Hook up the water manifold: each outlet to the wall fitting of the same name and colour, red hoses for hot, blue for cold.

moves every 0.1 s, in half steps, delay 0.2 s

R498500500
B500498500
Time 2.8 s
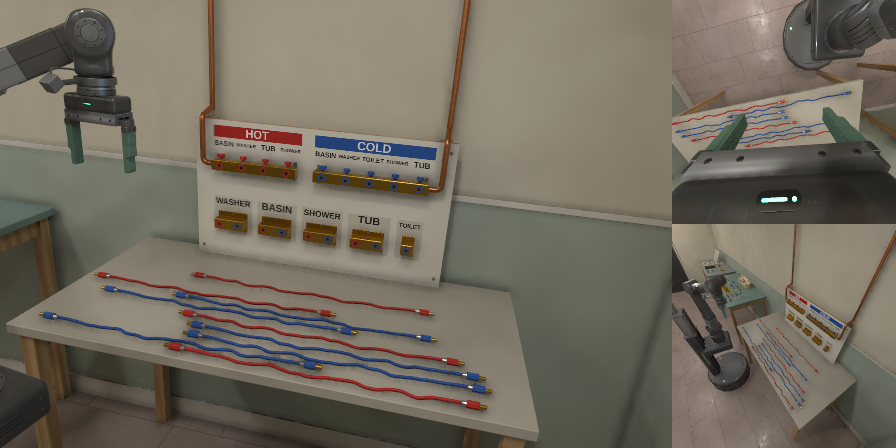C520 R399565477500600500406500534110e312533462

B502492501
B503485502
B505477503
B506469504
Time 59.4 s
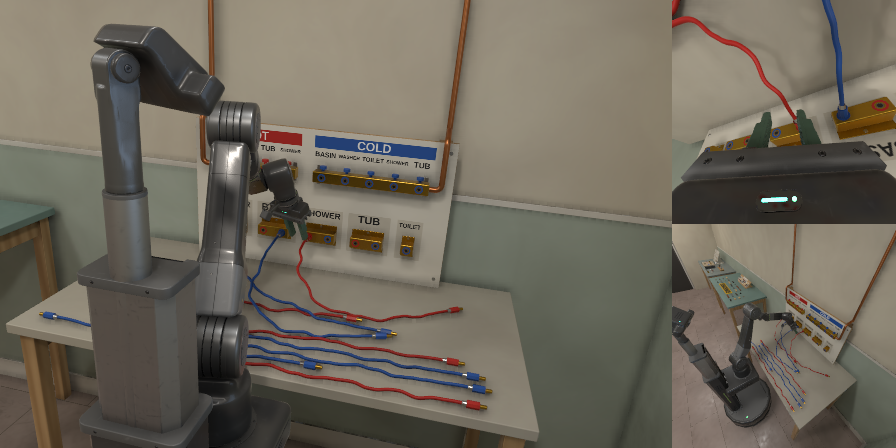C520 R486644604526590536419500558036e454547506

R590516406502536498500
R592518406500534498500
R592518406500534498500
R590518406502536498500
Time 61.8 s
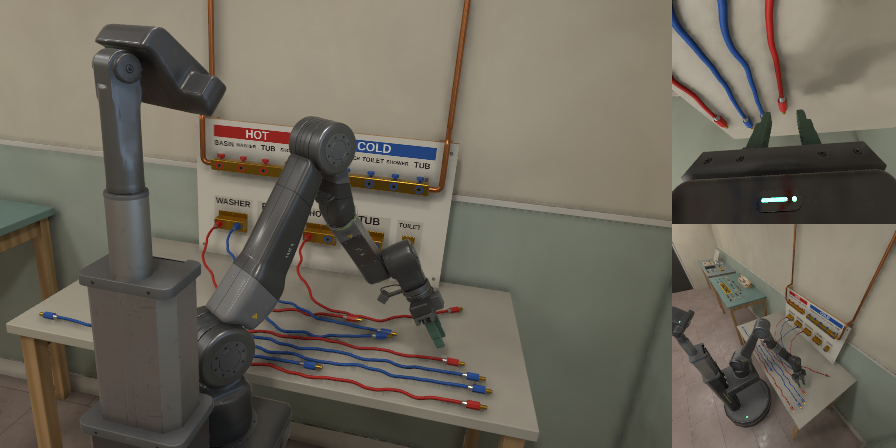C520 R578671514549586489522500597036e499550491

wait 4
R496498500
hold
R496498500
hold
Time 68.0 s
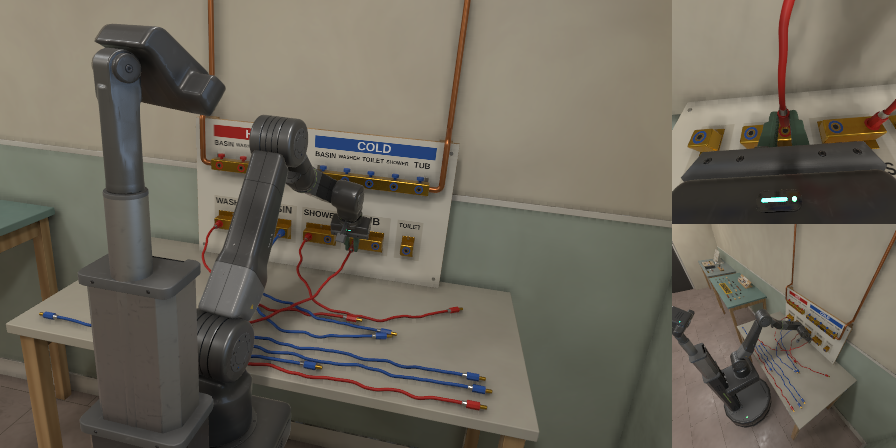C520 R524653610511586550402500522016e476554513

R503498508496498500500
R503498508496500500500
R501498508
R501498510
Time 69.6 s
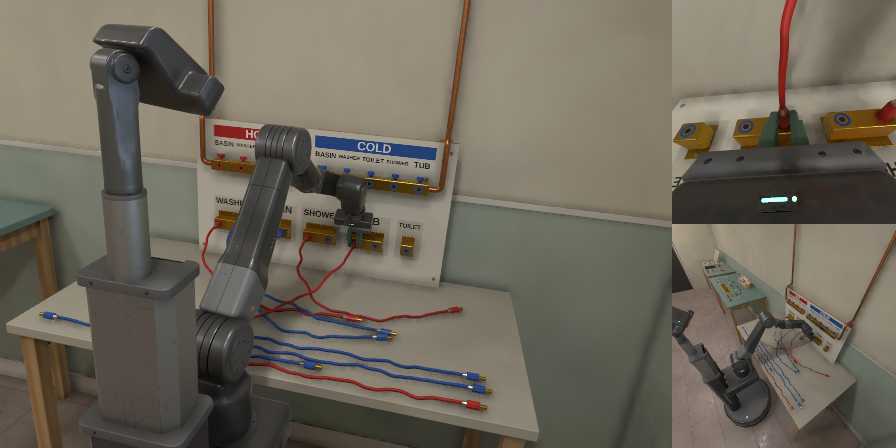C520 R526652617509590543402500522016e478560520

R506496526
R506496528
R506496532
R508496536
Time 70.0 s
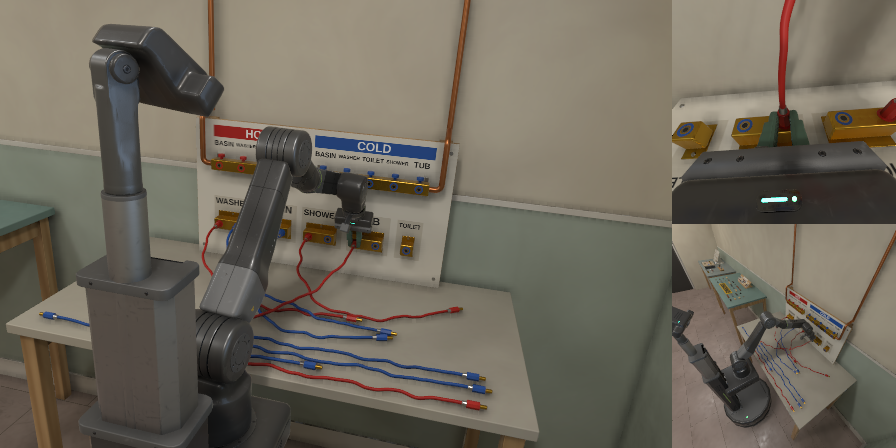C520 R526653618509591541402500522016e478561522

R508498536
R508500538
R508502538
R500502504500500500500
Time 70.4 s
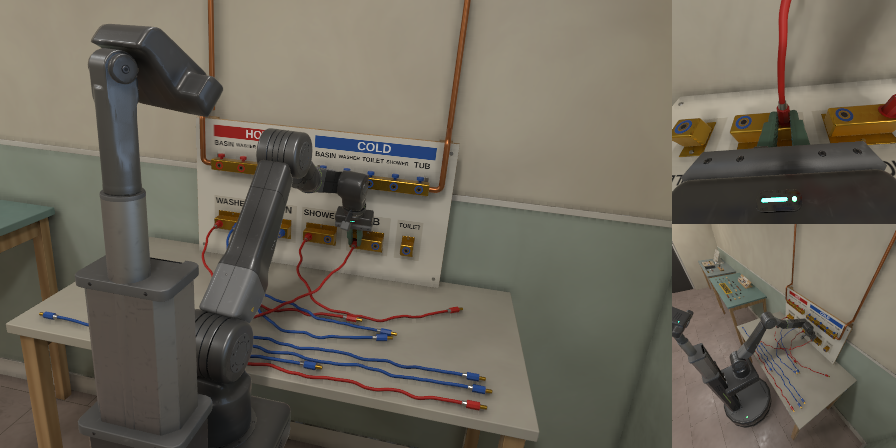C520 R527652619509591540402500522017e479563523

hold
hold
hold
hold
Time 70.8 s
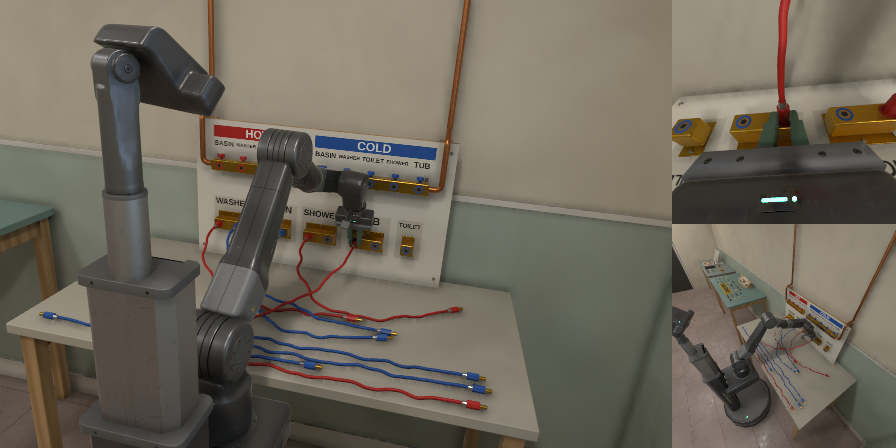C520 R527652619509591539402500522016e478562523

hold
R500500498502500500520
R497498492
R497496490500500500500
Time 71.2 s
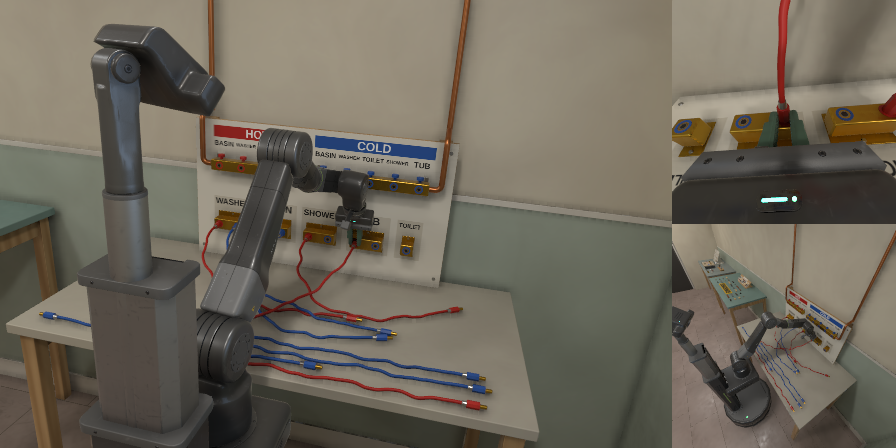C520 R527652619509591540402500522016e478562523

R497494490
R497484484498502500500
R497470480500508500500
R498456466500516500500
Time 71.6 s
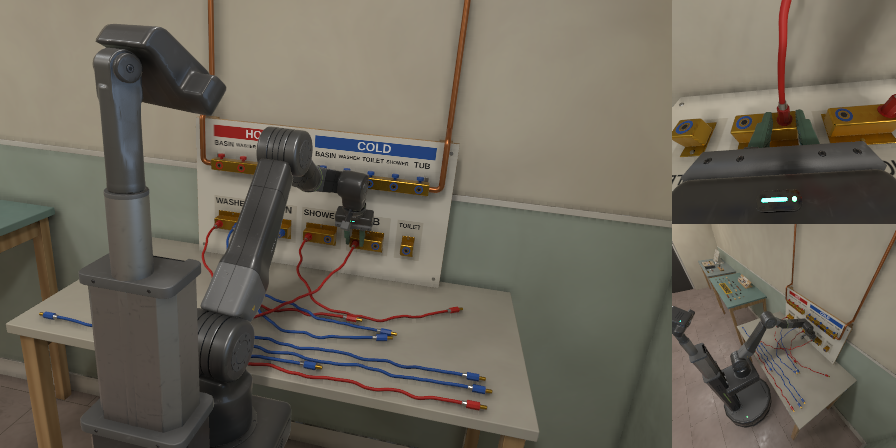C520 R526651618509591540402500522036e478561522

R502446444500524500500
R521464413502534500500
R543492389502542498500
R557512380502546498500
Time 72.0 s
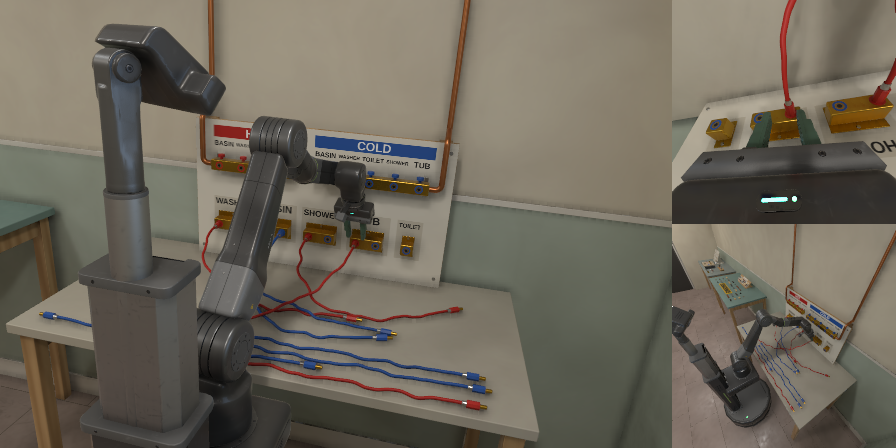C520 R527642609515591539407500536036e475555514

R559520380502546498500
R561524380502546498500
R561524380502546498500
R560524378502544496500
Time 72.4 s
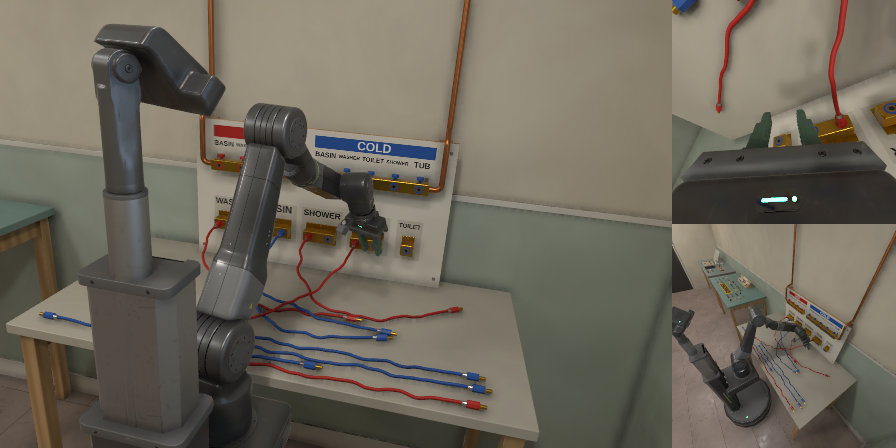C520 R539645583528590533424500565036e475546501

R560524378502544496500
R562526378502546496500
R563524380500546496500
R561524380500546498500
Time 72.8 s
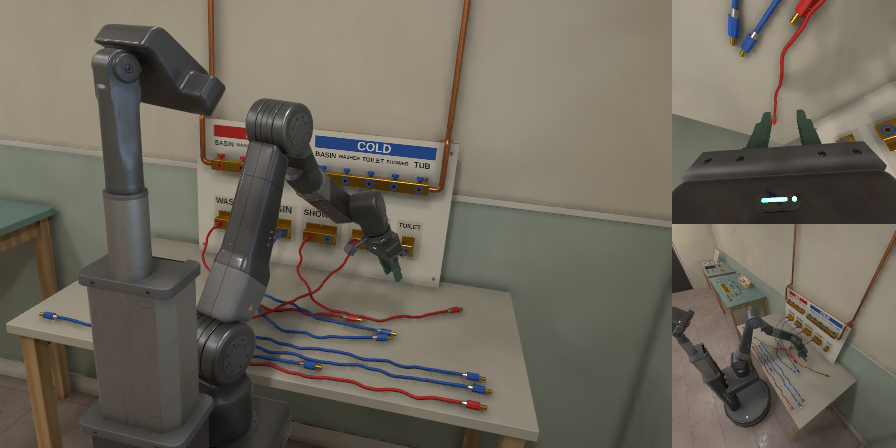C520 R553651557540589523450500587036e478543492

R561524380500546496500
R563524380500546496500
R563524380500546496500
R559524386500544496500
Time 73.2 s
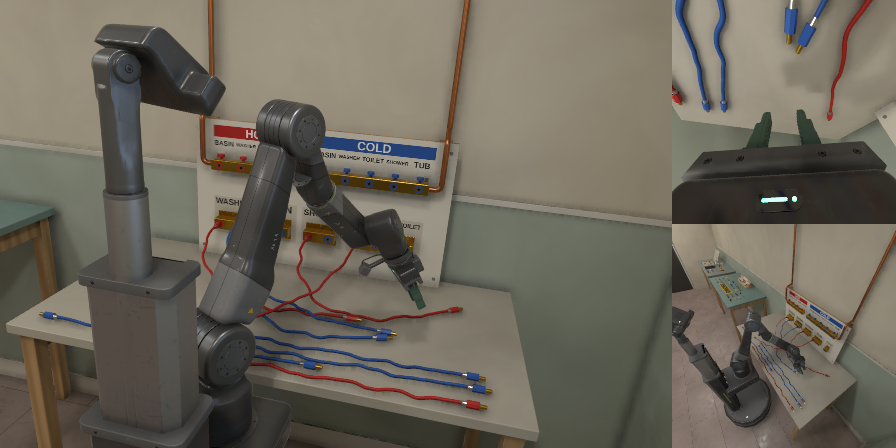C520 R567656531547588508483500599036e484543487

R554522398500538496500
R545524421500530496500
R537526446498520498500
R530530466498512498500
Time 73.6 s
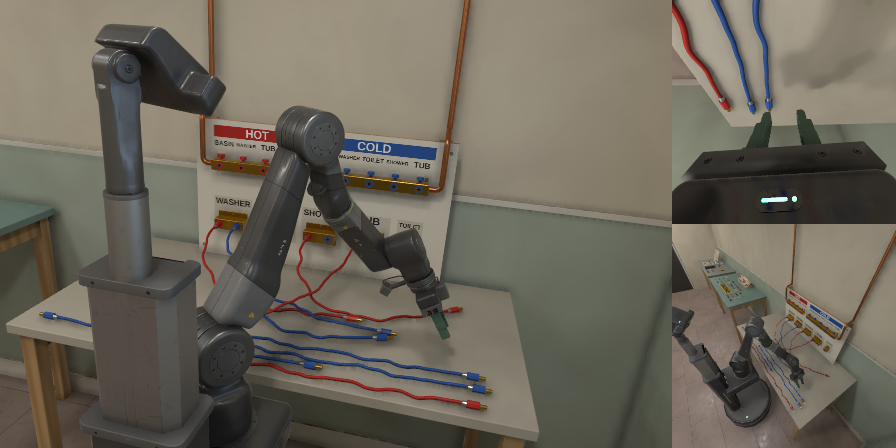C520 R579662507549587494513499599036e493545483

R525532478500506498500
R517528487
R512520495500502500500
R506512498
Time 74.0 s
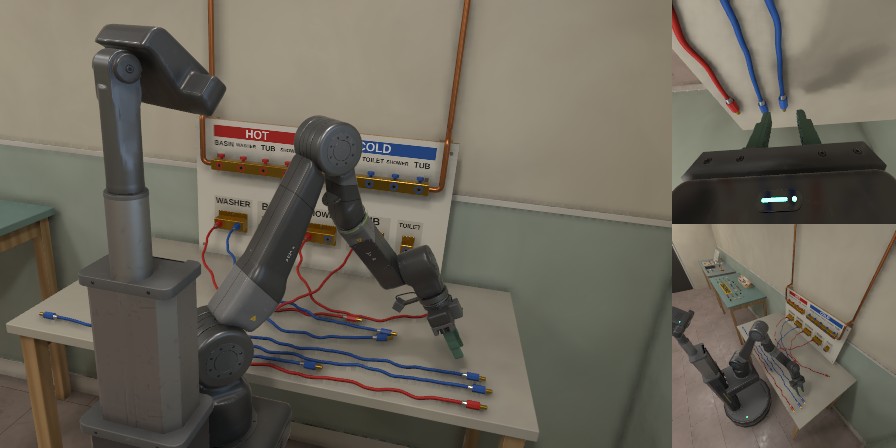C520 R586669500549587489521500598036e501549483

R502504498
hold
hold
hold
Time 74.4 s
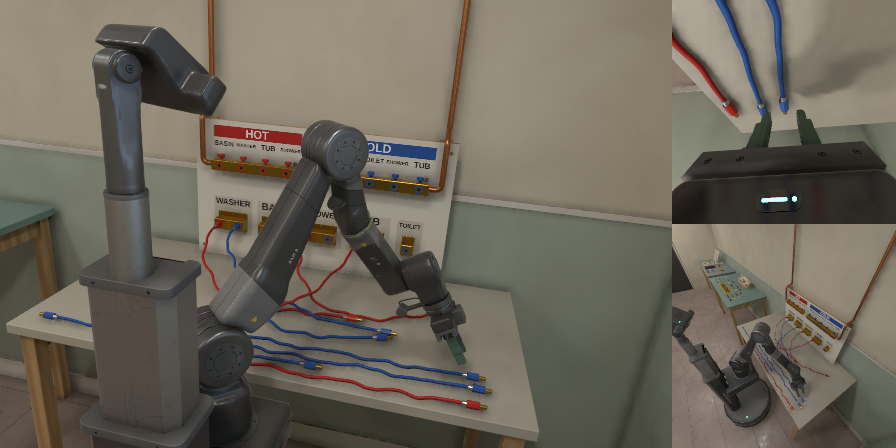C520 R587671500549587489522500598036e505551484

R502504500
R508512497
R514524495
R520532493
R524534492
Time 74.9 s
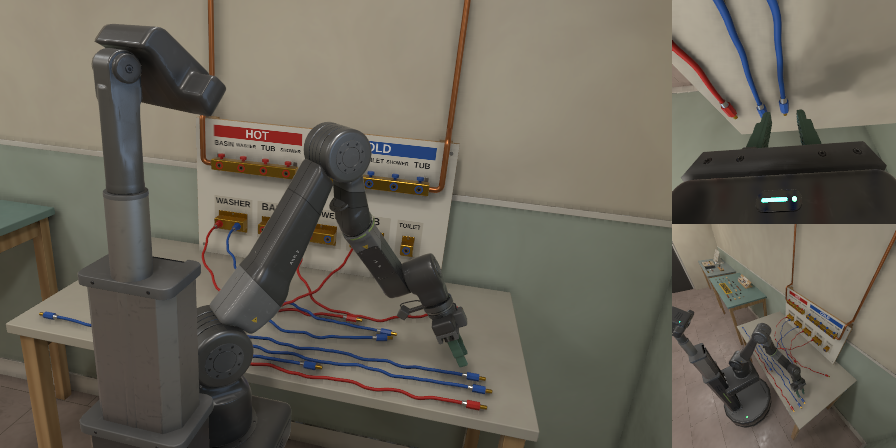C520 R589674499549587489522500598036e506552485

R522534493
R514526495
R508516497500500498464
R504508498
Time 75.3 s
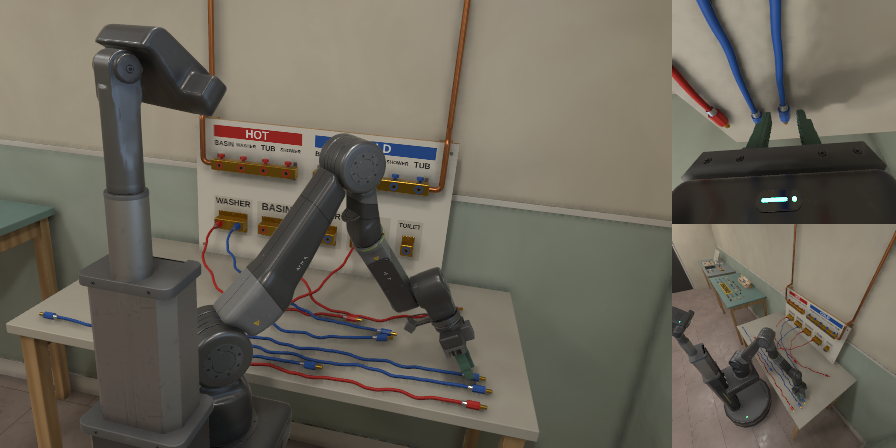C520 R594681498549587489522500598036e513557486

hold
hold
hold
hold
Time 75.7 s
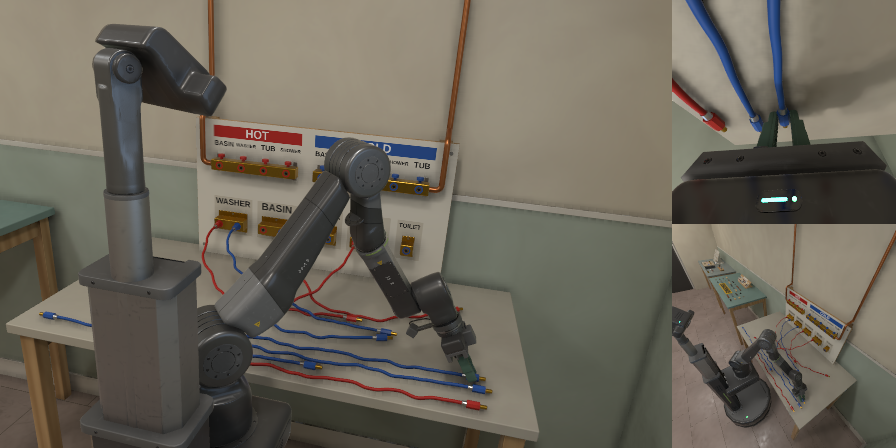C520 R595683498549586489522500598017e516559486

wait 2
R498488498500498500500
R500472496
R498446500500494500500
R493426512500490500500
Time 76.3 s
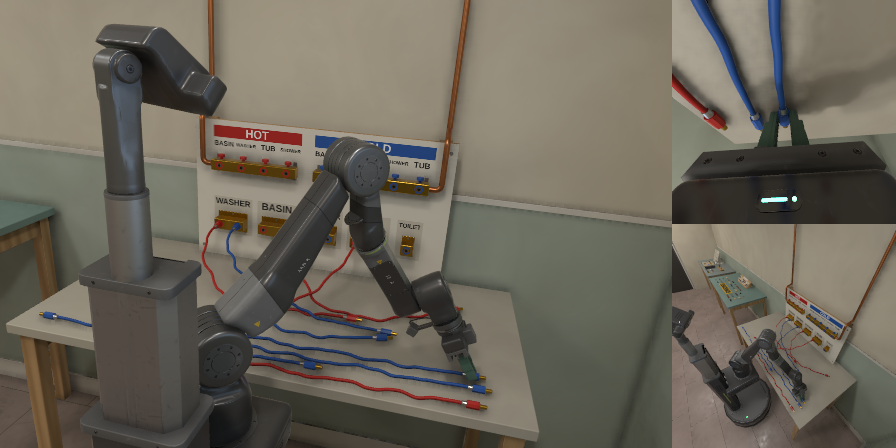C520 R595682498549586489521500598016e515558486

R481420545500482500500
R469426580500476500500
R459444605500470500500
R453460615500464500500
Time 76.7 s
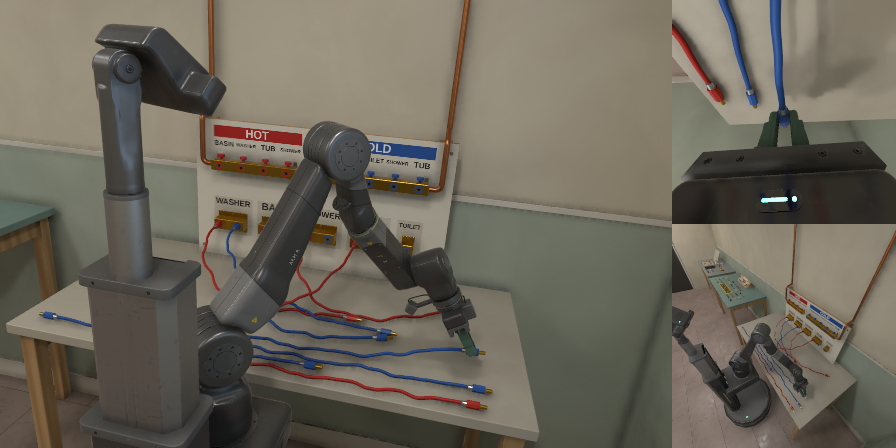C520 R592666504550586495511500599016e506551484

R454468621500458500500
R454468623500454500500
R452470623500448502500
R450470623500442502500
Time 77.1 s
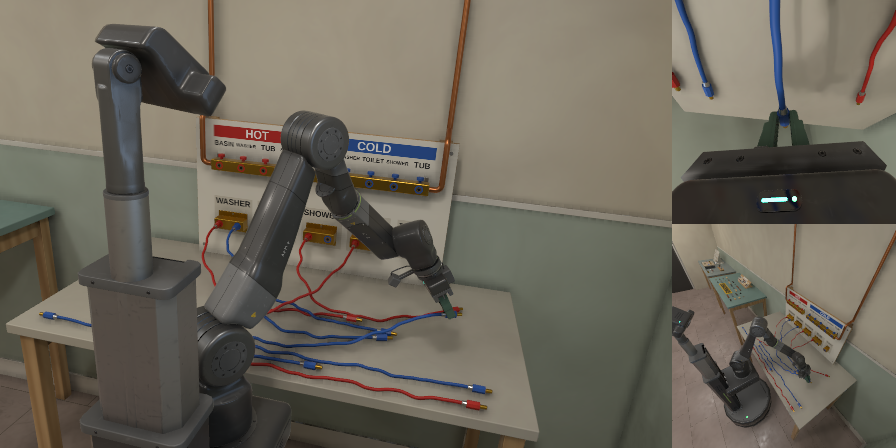C520 R583658530550586508482500598016e495548488

R452468623502440500500
R454468623502440500500
R454470621500440500500
R455476619500440500500
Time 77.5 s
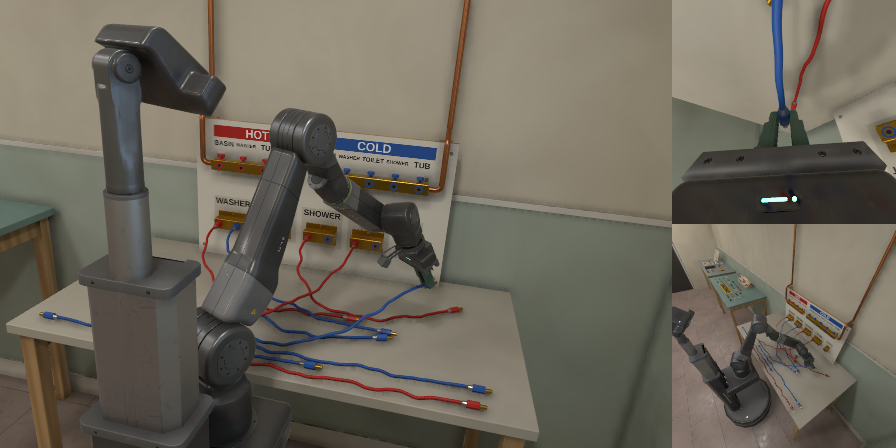C520 R573651557542586529443500582016e489547494

R463492609500440500500
R472508594500442500500
R483520573500450500500
R491524555500460502500
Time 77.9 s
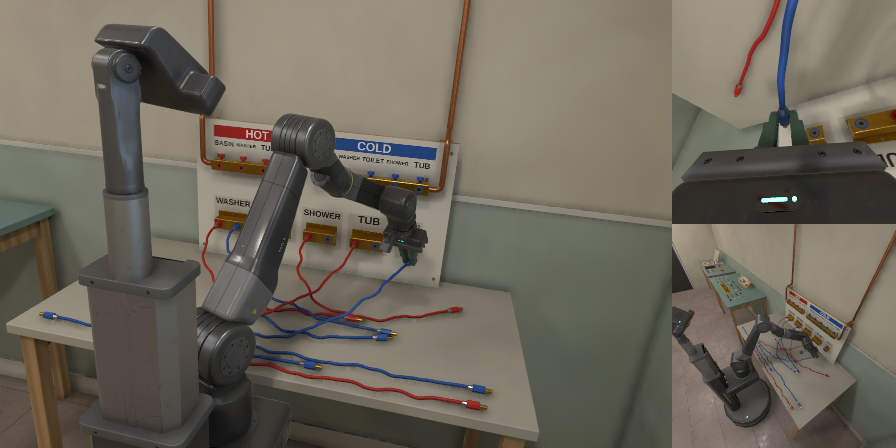C520 R564648583525587543413501549016e489551501

R501518546500472502500
R507508542500484500500
R504502532500492500500
R503498520502496500500
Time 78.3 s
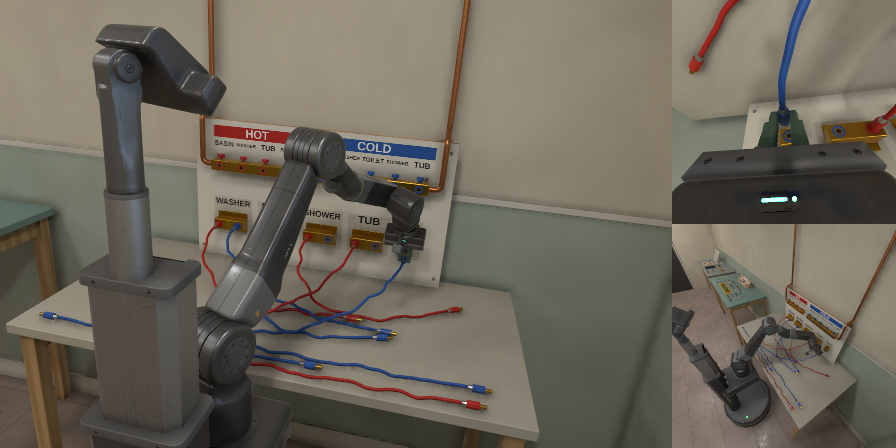C520 R563653596512587548403500525016e495558509

R503496512
R500498506
hold
R498498500
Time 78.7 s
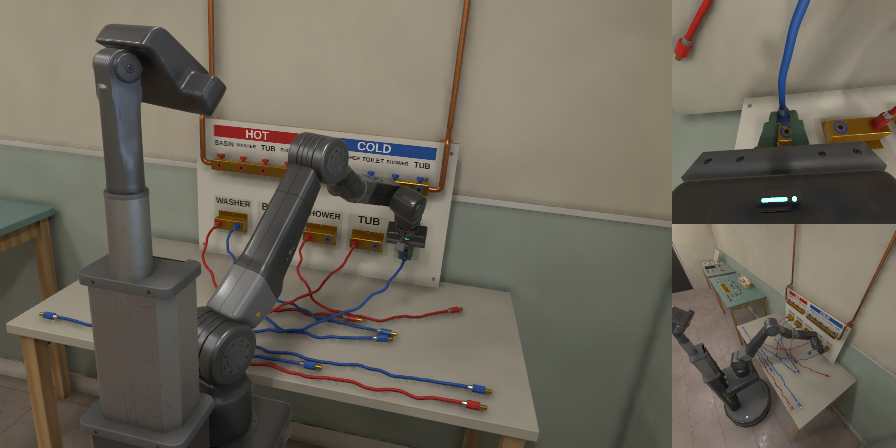C520 R564653600511586549402499522016e497562513

hold
hold
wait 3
R500496504498498498500
R501496508
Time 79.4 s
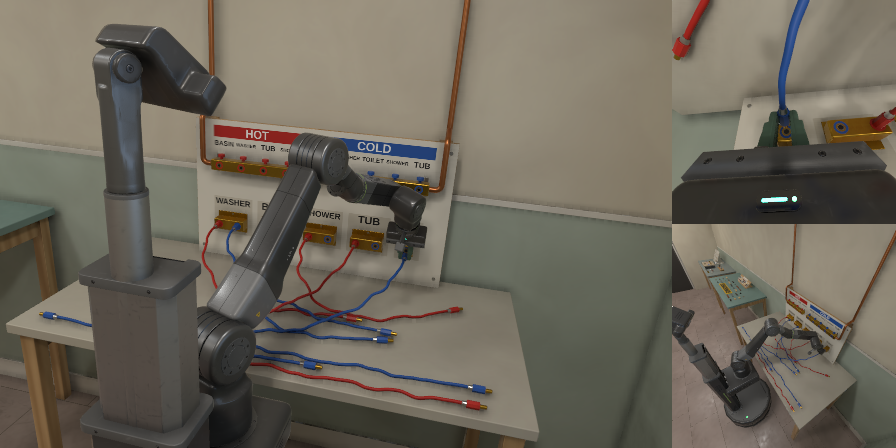C520 R564653600511586549403499522016e497562513

R501498510498500500500
R499498508
R499496508498500500500
R501496510
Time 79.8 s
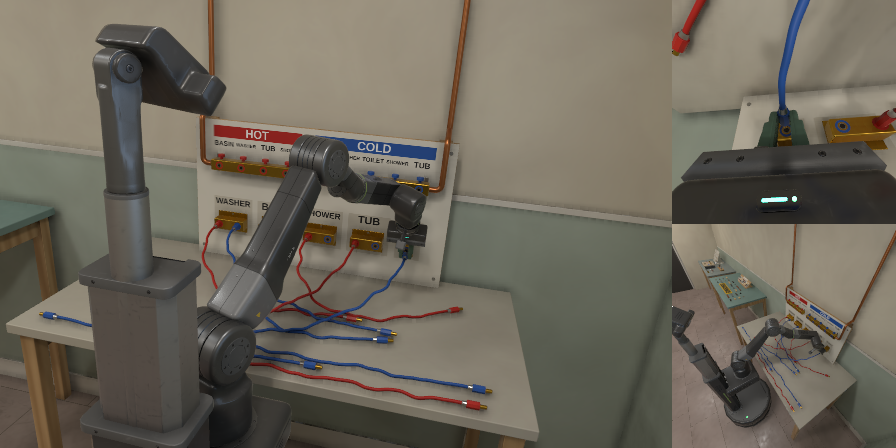C520 R565653602511587548402500522016e497563514

R501498510
R501498510
R501496508
R501496508
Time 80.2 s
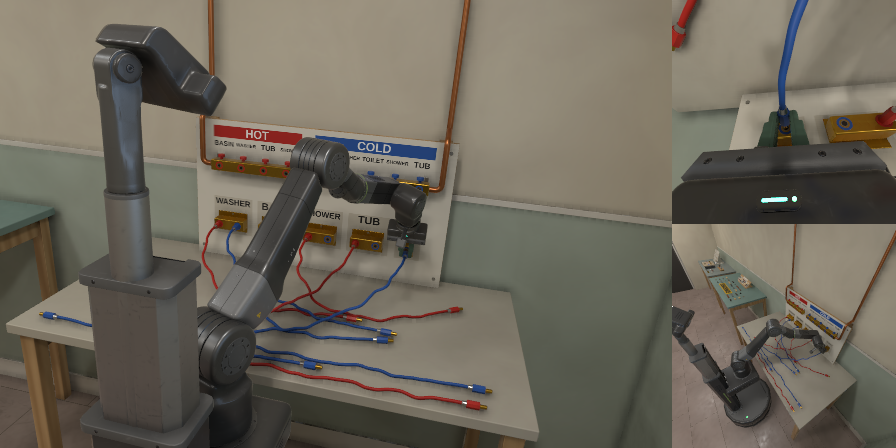C520 R565653605511587547402500522016e498565516

R501496510498500500500
R501498512
R501498512
R503498514502500500500
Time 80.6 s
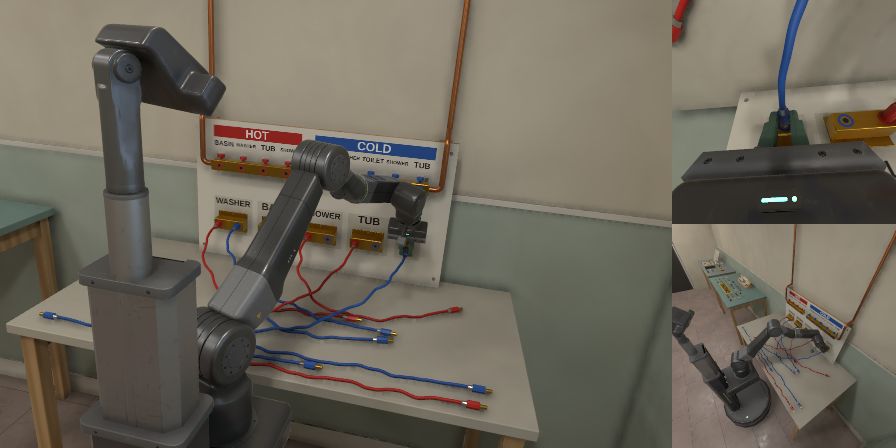C520 R565653607510588546402500522016e498567518

R503498518502500500500
R503498518
R503498518502500498500
R506498524502500498500
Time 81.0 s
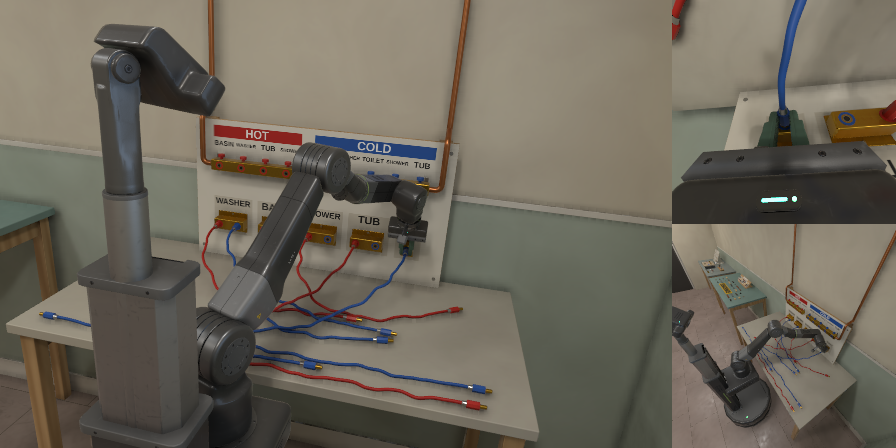C520 R566653608509589545402500521016e499568519

R506498526
R506496530
R506496532
R508498536
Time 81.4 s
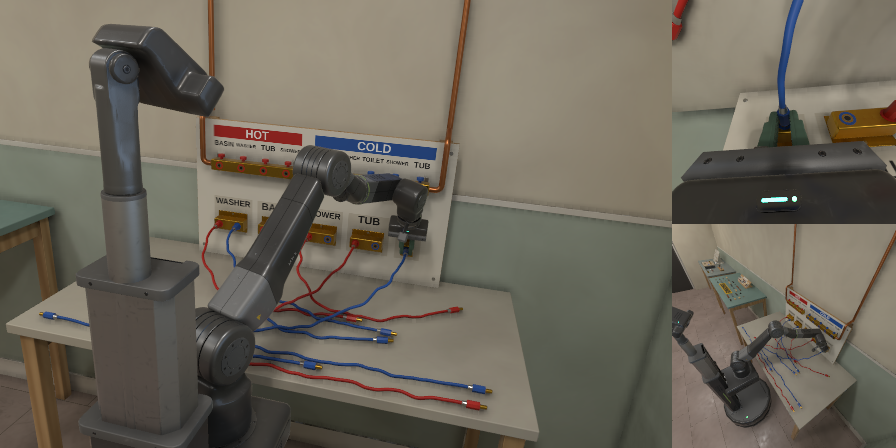C520 R566652609509590542402500521016e499570521

R508500536
R508500536
R506500536
R500502504500500500500
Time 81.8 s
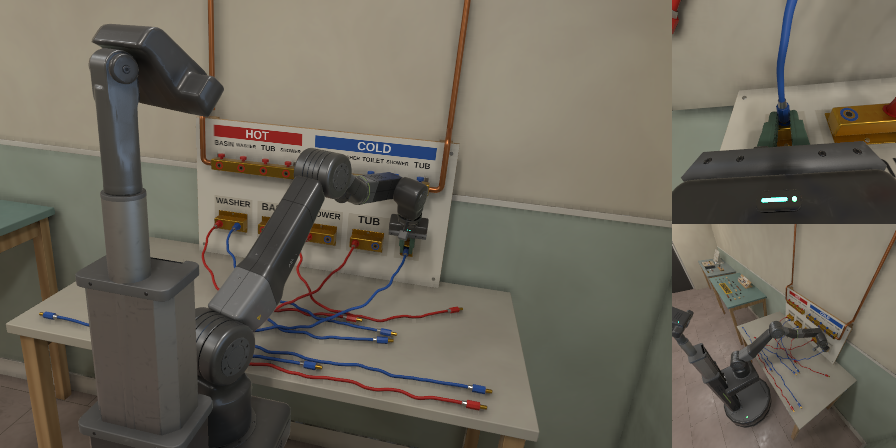C520 R566652611509590542402499521016e500572522

hold
hold
hold
hold
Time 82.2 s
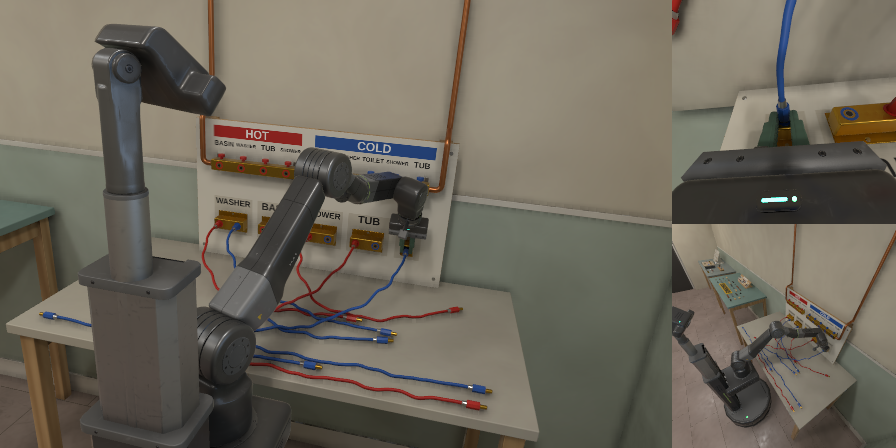C520 R566652611508591541402499522016e500572522

hold
R498502504
R498502502
hold
R498502502502498498500
hold
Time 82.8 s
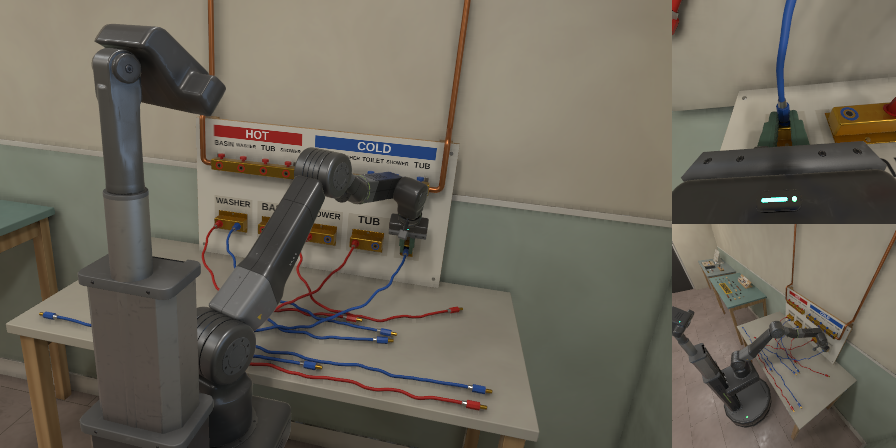C520 R566652611509591542402499522016e500572522

hold
R500502500502500500510
R498502500502500500509
R498502498
hold
R498502496
R497500492
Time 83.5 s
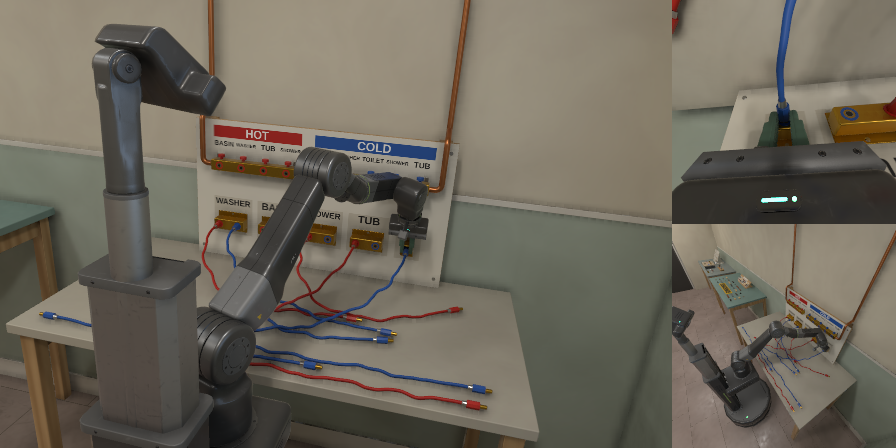C520 R566652611509590542402499522020e499571522

R495498486504500500500
R495498484
R495496484504500498500
R495498482506500498500
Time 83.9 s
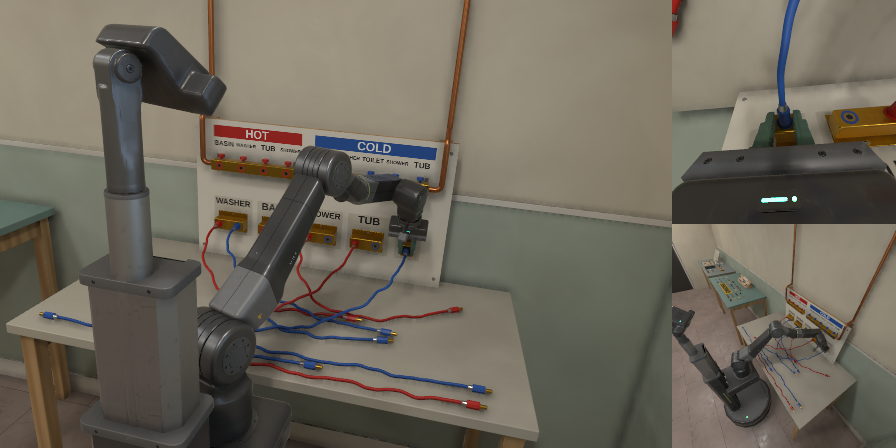C520 R566653609509590543402499522025e499570520

R492500476506500500500
R492498476506500500500
R493500480
R493498484504500498500
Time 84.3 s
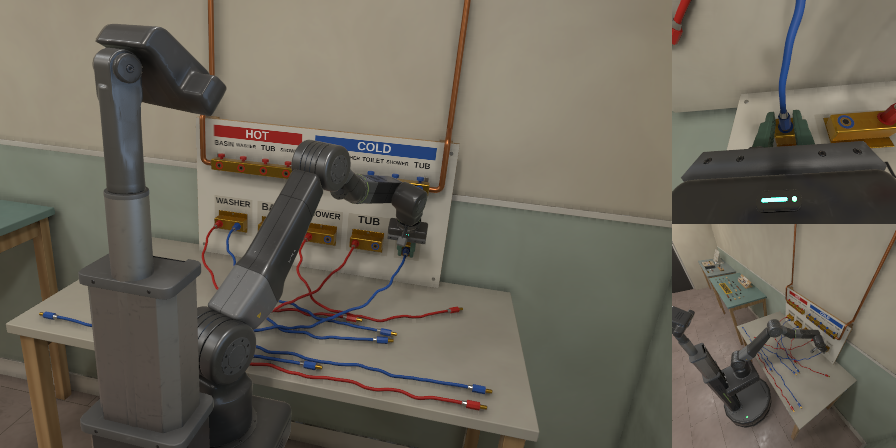C520 R565653605510588547402499522025e498566517

R495498488504500500485
R497498492502500500500
R498498498
hold
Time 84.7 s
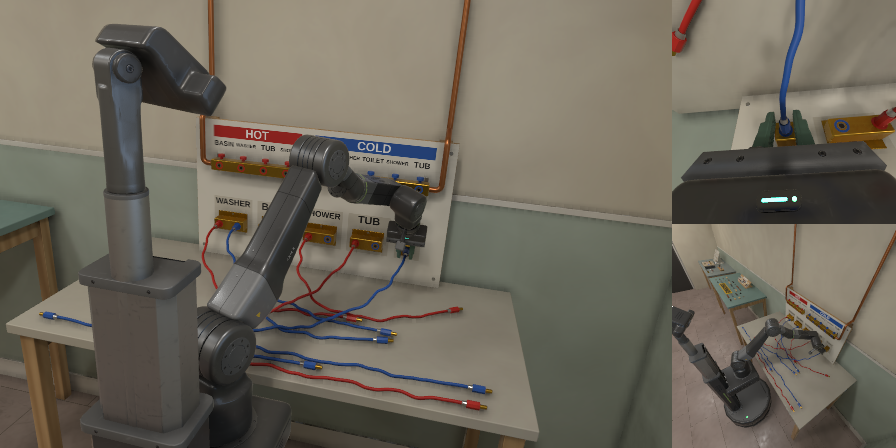C520 R564653602510586549402499522025e497563514

hold
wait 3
R498498502
R498498506
R501498510
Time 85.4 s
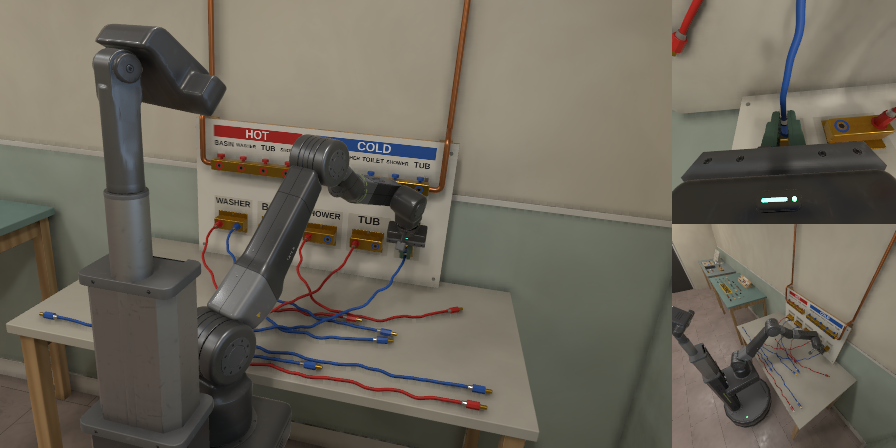C520 R564653602510586549402499522010e497563514

R501500510
R501500512
R501500516
R503498520
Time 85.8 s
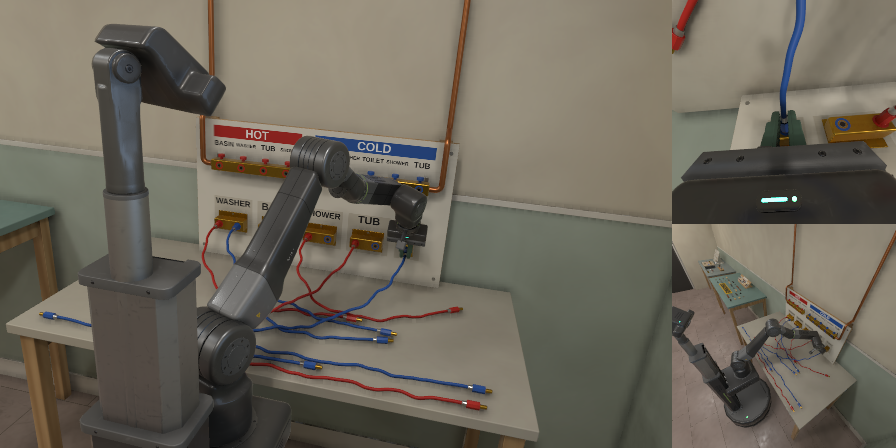C520 R565653603510587549402499521011e498564515

R504498524
R506498528
R506498534
R506500536
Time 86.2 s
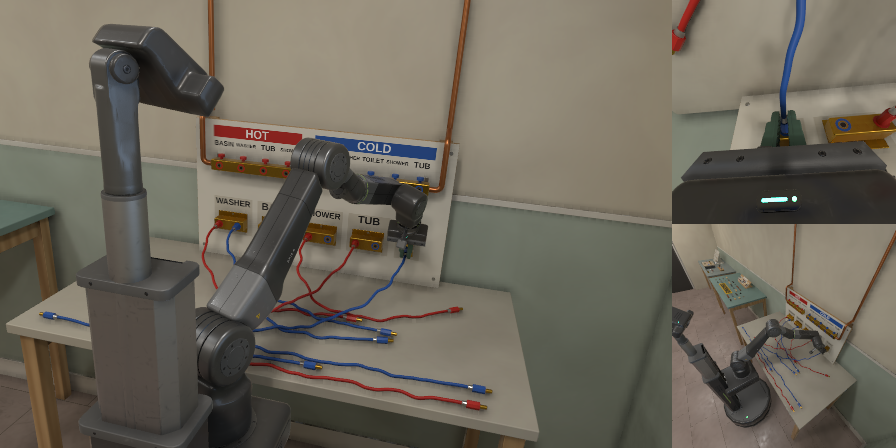C520 R565653603509587548402499521011e498565516

R506500538
R500502504500500500500
hold
hold
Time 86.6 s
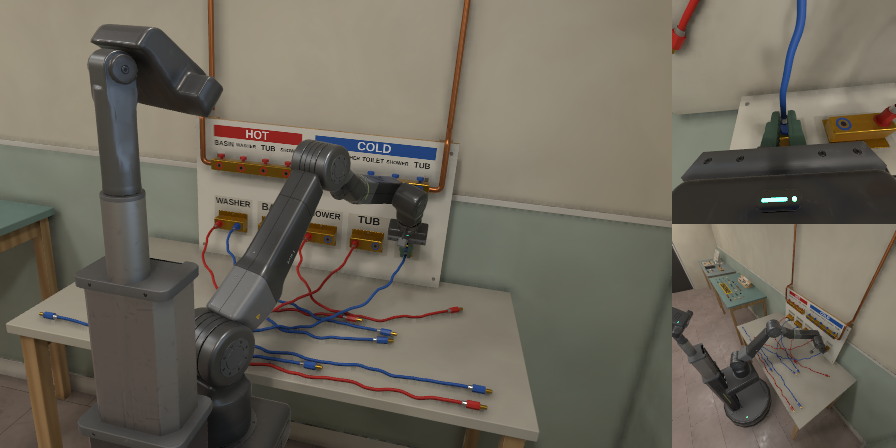C520 R565653604509588546402498521011e499567517

hold
hold
hold
R498498500504500498525
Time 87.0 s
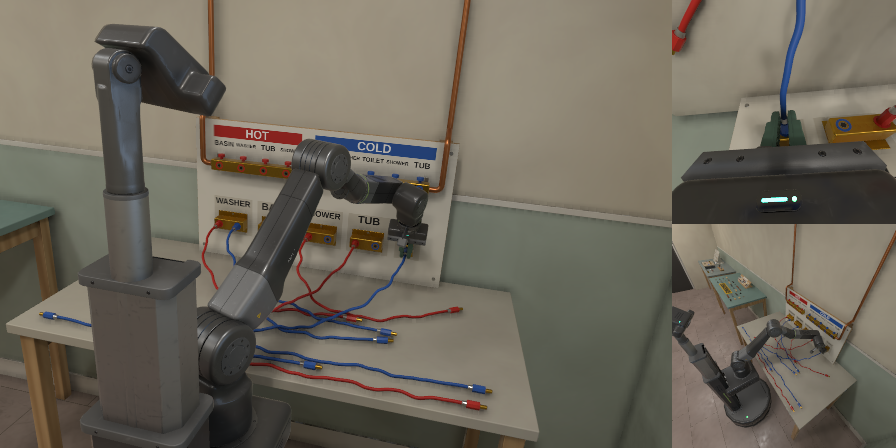C520 R565653604508589545402498521011e498566517

R496496492
R495494490
R496492492
R495484490500498500500
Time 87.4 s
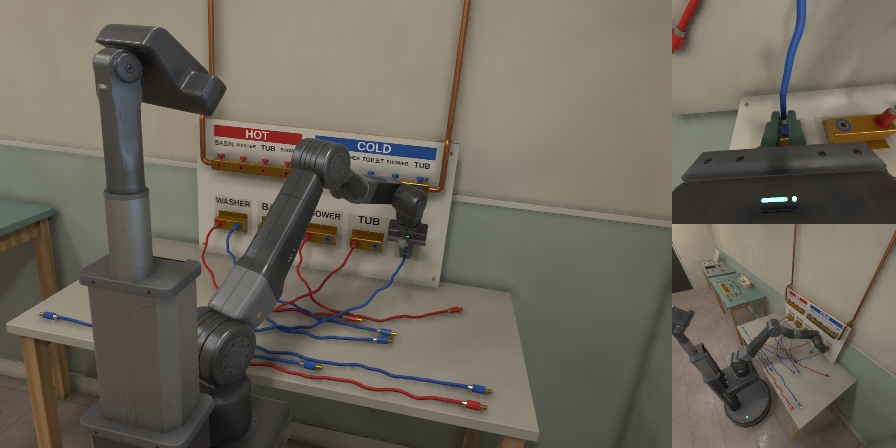C520 R565653604509588547402499521011e498565516

R493474484500494500500
R486456471500486500500
R473444456500478500500
R442458440500472500500
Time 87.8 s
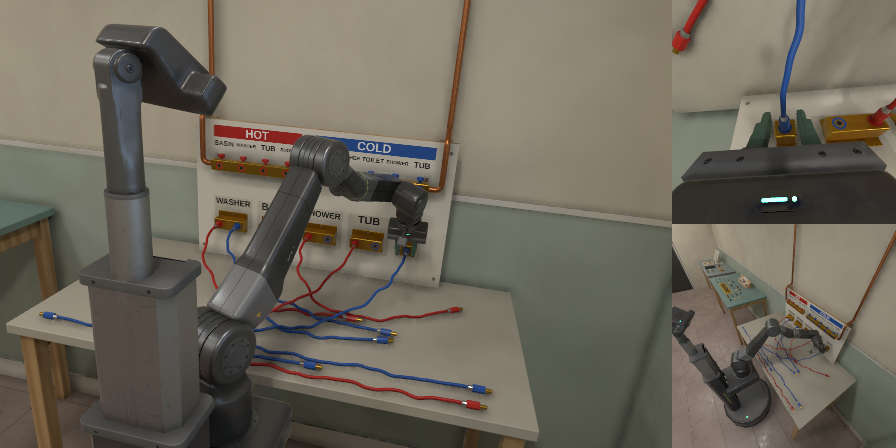C520 R564650601508588547402499519036e497563514

R410482432500468500500
R391500431500466500500
R385512431500466500500
R386516433500468500500
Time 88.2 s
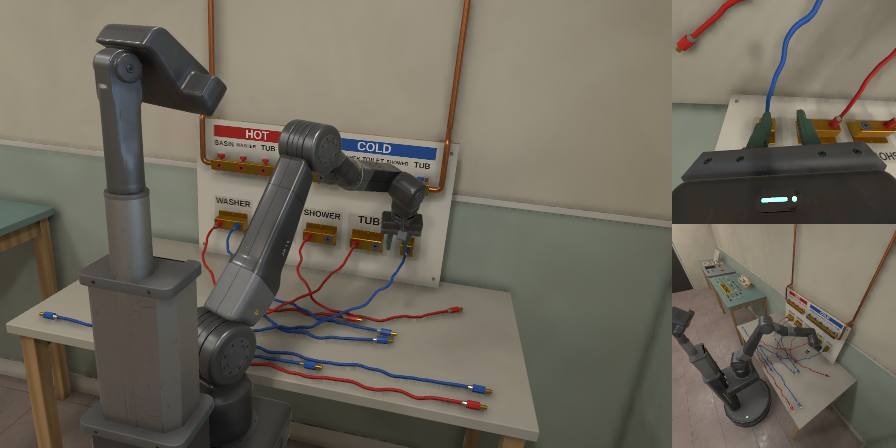C520 R552642590499588548400499499036e491553503

R384516433500468500500
R383516431500466500500
R385518431500466502500
R383518431500468502500
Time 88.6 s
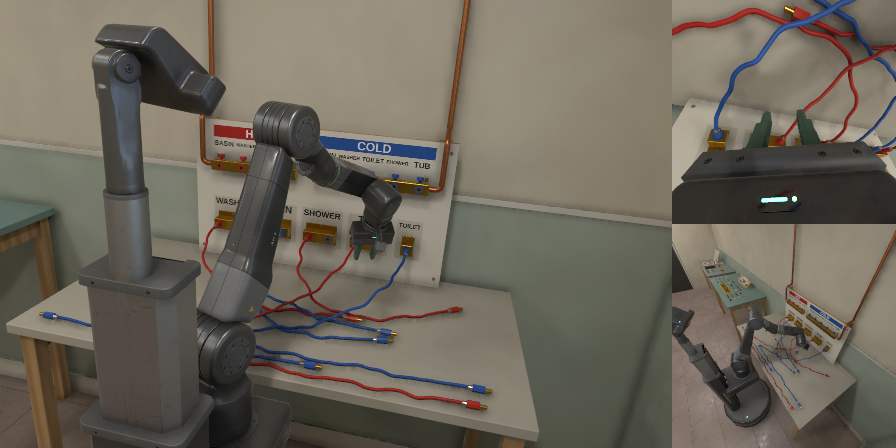C520 R528645575488587547403500475036e480543491

R384518433500468500500
R384516433500466500500
R386516433500466502500
R385518431500466502500
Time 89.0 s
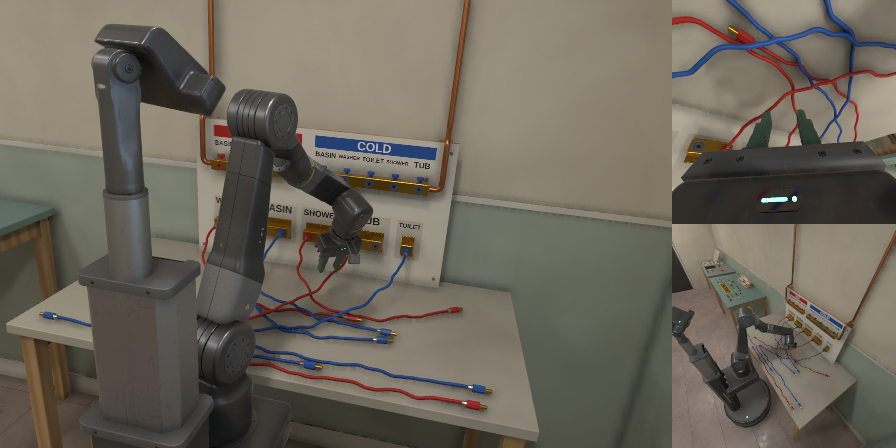C520 R503649560477587543412500452036e470538481

R386518433500464502500
R384518433500462502500
R384520435502460502500
R384522435502456502500
